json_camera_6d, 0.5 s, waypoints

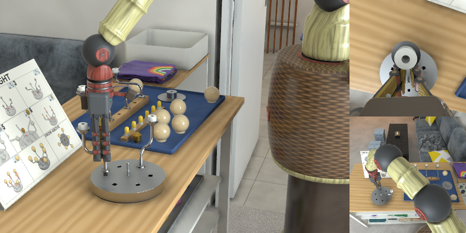R -190 97 1535, -1 93 36, 2 -36 93, 8. Base. Camera 1602, 0 -93 -36
{"arm": {"position": [-0.190, 0.097, 1.535], "rotation": [-1.000, -0.014, 0.012, 0.016, -0.362, 0.932], "gripper": 0.008}, "base": [0.000, 0.000, 0.000]}

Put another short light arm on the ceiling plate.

{"arm": {"position": [-0.191, 0.110, 1.540], "rotation": [-1.000, -0.016, 0.012, 0.017, -0.362, 0.932], "gripper": 0.000}, "base": [0.000, 0.000, 0.000]}
